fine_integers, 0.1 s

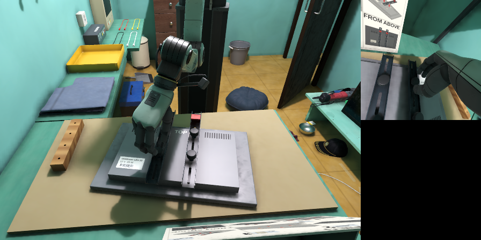R 672 -23 126, -1 0 -100, 91 -42 0, 36, tips 19 29 149, 31 84 150, 8 84 150, -13 48 80. Base. Camera 1128 142 595, -76 -16 -62, -20 98 -1
67242,-2299,12645,-26475,-16905,133,3588,1929,2876,14877,3072,8370,14981,824,8378,15025,-1324,4833,7955,0,0,0

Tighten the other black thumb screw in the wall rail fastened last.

67537,-2244,12635,-26375,-17004,6,3576,1878,2810,14879,3061,8404,14987,839,8433,15058,-1322,4832,7966,5,2,-3
